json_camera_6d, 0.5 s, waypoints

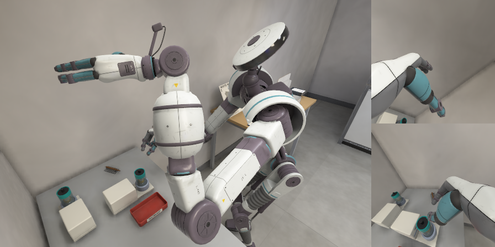R -213 145 1069, -49 87 -4, -70 -37 61, 14, tips 21 34 153, 23 82 155, 9 54 92. L -281 -162 561, -85 -12 51, 51 -41 76, 119, tips 21 14 152, 30 -130 154, 6 -130 154. Base. Camera 923, -2 -85 -53
{"right": {"position": [-0.213, 0.145, 1.069], "rotation": [-0.518, -0.329, -0.789, -0.698, -0.370, 0.613], "gripper": 0.014, "thumb": [0.021, 0.034, 0.153], "index": [0.023, 0.082, 0.155], "middle": [0.009, 0.054, 0.092]}, "left": {"position": [-0.281, -0.162, 0.561], "rotation": [-0.118, -0.907, -0.405, 0.510, -0.405, 0.758], "gripper": 0.119, "thumb": [0.021, 0.014, 0.152], "index": [0.030, -0.130, 0.154], "middle": [0.006, -0.130, 0.154]}, "base": [0.000, 0.000, 0.000]}

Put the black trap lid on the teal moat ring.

{"right": {"position": [-0.196, 0.120, 1.090], "rotation": [-0.518, -0.330, -0.789, -0.695, -0.374, 0.613], "gripper": 0.013, "thumb": [0.022, 0.034, 0.153], "index": [0.023, 0.082, 0.155], "middle": [0.009, 0.054, 0.093]}, "left": {"position": [-0.281, -0.162, 0.561], "rotation": [-0.121, -0.906, -0.405, 0.507, -0.407, 0.760], "gripper": 0.119, "thumb": [0.021, 0.013, 0.152], "index": [0.030, -0.130, 0.154], "middle": [0.006, -0.130, 0.154]}, "base": [0.000, 0.000, 0.000]}
